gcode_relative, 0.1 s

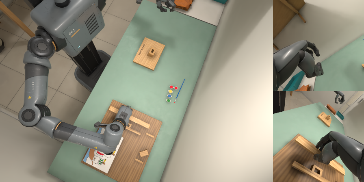R 535 -209 827, 1 0 -100, -23 97 0, 18, tips 16 29 123, 25 64 125, 6 63 125, -13 41 57. L 378 430 931, 56 15 -82, -79 -21 -58, 11, tips 17 -27 107, 26 -66 109, 6 -44 75, -13 -40 67. Camera 636 -241 1654, -15 21 -97, 79 61 1

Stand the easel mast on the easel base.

T1 G91 G1 X-0.2 Y0.5 Z2.5 A0.1 B-0.2 C-0.2 S3.2
T1 M100 (ring) -0.1 0.9 -0.8
